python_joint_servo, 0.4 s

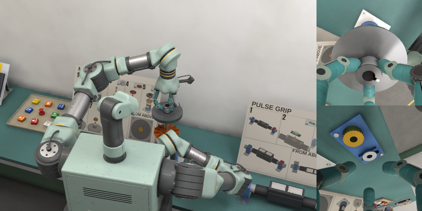R joints 45 28 -62 135 -159 107 123, 348 3 886, 13 50 -86, -40 82 41, 43, tips 0 -30 146, 26 15 146, -26 15 146. L joints 102 1 -78 75 -130 131 -99, 495 -65 1113, 0 0 -100, -62 -79 0, 28, tips 0 21 145, 19 -11 146, -19 -11 146. Torso joints 376. Base. Camera -916 -350 2258, 76 17 -62, 22 -98 -1
right.servo_j([0.789, 0.490, -1.088, 2.360, -2.782, 1.860, 2.138])
right.gripper.move(0.043)
right.move_thumb(0.000, -0.030, 0.146)
right.move_index(0.026, 0.015, 0.146)
right.move_middle(-0.026, 0.015, 0.146)
left.servo_j([1.773, 0.010, -1.364, 1.315, -2.268, 2.291, -1.728])
left.gripper.move(0.028)
left.move_thumb(0.000, 0.021, 0.145)
left.move_index(0.019, -0.011, 0.146)
left.move_middle(-0.019, -0.011, 0.146)
torso.move(0.376)
base.move(0.000, 0.000, 0.000)

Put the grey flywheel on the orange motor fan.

right.servo_j([0.788, 0.490, -1.089, 2.361, -2.784, 1.860, 2.139])
right.gripper.move(0.044)
left.servo_j([1.685, 0.026, -1.382, 1.385, -2.304, 2.230, -1.646])
left.gripper.move(0.014)
left.move_thumb(0.000, -0.001, 0.133)
left.move_index(-0.010, 0.005, 0.125)
left.move_middle(0.010, 0.005, 0.125)
